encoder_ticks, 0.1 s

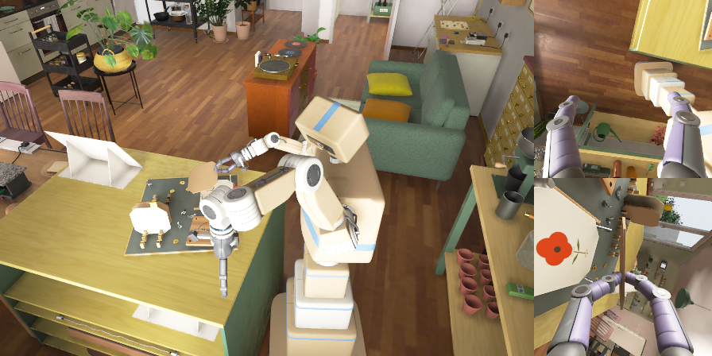R joints 4 41 10 111 -45 -22 44, 513 -355 170, 87 31 -38, 29 30 91, 0, tips 0 -7 145, 0 7 146. L joints 158 1 126 77 84 72 -58, 338 424 443, 0 0 -100, 0 -100 0, 126, tips 0 75 146, 0 -74 147. Torso joints 575. Base. Camera 196 1024 1241, 4 -78 -63, -100 -4 -1
2089,2515,2159,3314,1541,1794,2543,0,0,-7,145,0,7,146,3842,2062,3484,2926,3006,2871,1389,126,0,75,146,0,-74,147,575,0,0,2048

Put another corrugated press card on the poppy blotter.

2002,2567,2267,3337,1442,1902,2754,0,0,18,130,0,-31,119,3841,2061,3484,2925,3005,2870,1389,126,0,75,146,0,-74,147,575,0,0,2048
